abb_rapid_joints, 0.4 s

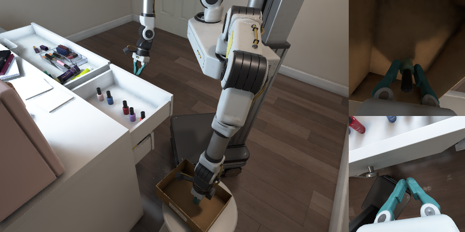R joints 13 51 19 125 -17 -12 -31, 411 -82 682, 30 30 -91, 71 -71 0, 0. L joints 70 84 5 88 -30 10 -85, 207 497 504, 0 -1 -100, -71 -71 1, 25. Torso joints 561. Camera 376 801 1252, -13 -70 -71, -99 14 4
T_ROB_R: MoveAbsJ [13.1,50.9,19.3,125.2,-16.9,-12.2,-30.8], vmax, fine, tool0;
T_ROB_R: g_MoveTo 0.0;
T_ROB_L: MoveAbsJ [70.4,84.5,5.0,87.6,-29.8,9.7,-85.4], vmax, fine, tool0;
T_ROB_L: g_MoveTo 25.5;
Set_torso [560.7];

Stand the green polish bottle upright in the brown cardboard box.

T_ROB_R: MoveAbsJ [12.9,50.9,19.2,125.1,-16.8,-12.1,-30.8], vmax, fine, tool0;
T_ROB_L: MoveAbsJ [70.0,90.2,5.0,81.5,-30.0,9.7,-85.3], vmax, fine, tool0;
T_ROB_L: g_MoveTo 0.0;
